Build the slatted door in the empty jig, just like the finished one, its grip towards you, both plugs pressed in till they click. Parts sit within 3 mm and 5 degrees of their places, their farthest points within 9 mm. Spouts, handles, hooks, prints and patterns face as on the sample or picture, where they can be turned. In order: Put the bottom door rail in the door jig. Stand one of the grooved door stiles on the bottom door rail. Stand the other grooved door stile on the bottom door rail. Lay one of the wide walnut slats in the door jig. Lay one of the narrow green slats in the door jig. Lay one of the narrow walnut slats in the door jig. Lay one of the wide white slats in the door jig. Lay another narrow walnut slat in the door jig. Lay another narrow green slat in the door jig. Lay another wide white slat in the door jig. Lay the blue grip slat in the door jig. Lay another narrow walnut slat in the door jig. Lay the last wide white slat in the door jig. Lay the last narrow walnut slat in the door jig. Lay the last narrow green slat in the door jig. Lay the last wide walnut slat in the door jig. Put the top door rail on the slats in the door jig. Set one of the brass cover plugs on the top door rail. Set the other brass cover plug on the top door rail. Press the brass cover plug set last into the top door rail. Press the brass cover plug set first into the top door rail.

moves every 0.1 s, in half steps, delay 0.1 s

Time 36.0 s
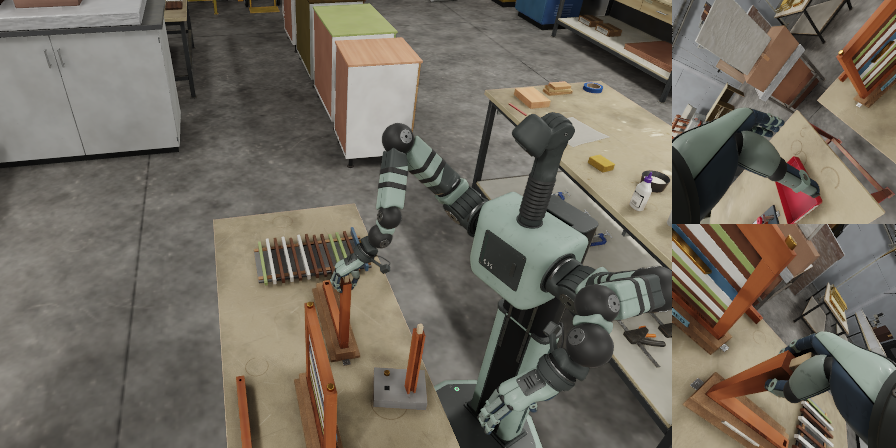C537 R513778543499600500402499480021t512522604i520555605m506556605r491536547e548676589 L581707391500600500598500522081t513510603i518411604m503411605r489410602e657673438

Ri500501500
Rt501500500i500501500m501501500
Rt500498500i500503500m500503499
Rt501493500i500507500m500507499r500499502
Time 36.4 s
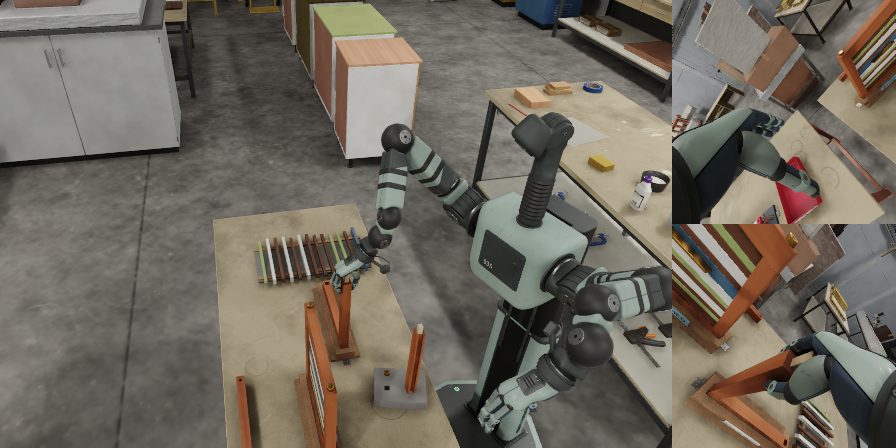C537 R513778543499600501402500480024t512520604i520557605m506558605r491536547e547676589 L581707391500600500598500522081t513510603i518411604m503411605r489410602e657673438

Rt501490500i500509500m500509500r500498505
Rt501493500i500506500m500506500r500498507
Ri500503500
Rr500500504
